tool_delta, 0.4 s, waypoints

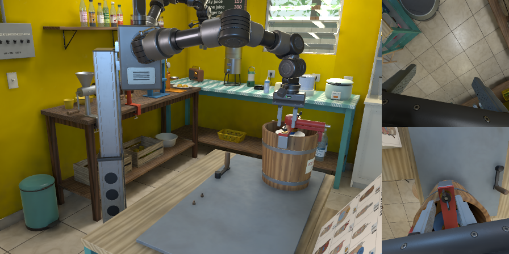R 364 339 1139, 0 100 1, -92 0 39, 40. L 78 112 2058, 0 100 0, -17 0 99, 110. Base. Camera 640, 0 30 95, 100 -1 0

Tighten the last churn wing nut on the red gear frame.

R484470500500500485500 L499501501500500500500
